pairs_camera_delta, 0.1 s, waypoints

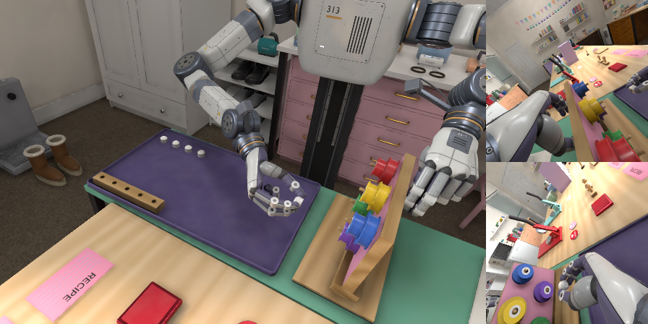R 103 75 627, 84 46 -27, -53 76 -37, 13, tips 15 32 124, 24 60 125, 6 60 125, -10 43 56, -22 42 51. L 296 67 555, -31 85 42, 43 -26 86, 46, tips 15 -16 124, 23 -77 125, 7 -77 125, -10 -40 66, -21 -39 59. Base. Camera 535, 6 -79 -60

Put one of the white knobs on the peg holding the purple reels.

R: position x=+28 y=+23 z=-11 rotation rx=-0.4 ry=+0.9 rz=-0.5 grip=-13 thumb thumb_x=+1 thumb_y=+6 thumb_z=-2 index index_x=-1 index_y=-4 index_z=-1 middle middle_x=+0 middle_y=-2 middle_z=-1 ring ring_x=+0 ring_y=+0 ring_z=+1 little little_x=+1 little_y=-2 little_z=+1 | L: position x=+0 y=+0 z=-1 rotation rx=+0.2 ry=-0.6 rz=+0.1 grip=+1 thumb thumb_x=+0 thumb_y=+1 thumb_z=-1 index index_x=+0 index_y=-1 index_z=+0 middle middle_x=+0 middle_y=+0 middle_z=+0 ring ring_x=+0 ring_y=+0 ring_z=+0 little little_x=+0 little_y=+0 little_z=-1 | base forward=+0 left=+0 turn_left=+0.0
